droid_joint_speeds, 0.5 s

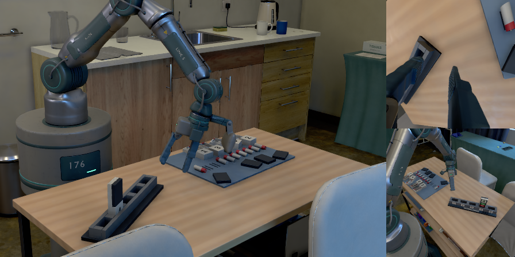R joints -27 41 97 -16 54 67, 529 193 77, -7 -29 -95, 47 83 -29, 57. Torso joints 124. Base. Camera 1773 -577 697, -80 51 -32, 53 84 2

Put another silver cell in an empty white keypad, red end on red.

[-0.31, -0.15, 0.42, 0.18, -0.83, 1.59, 0.37, 0.000, 0.000, 0.000, 0.000]
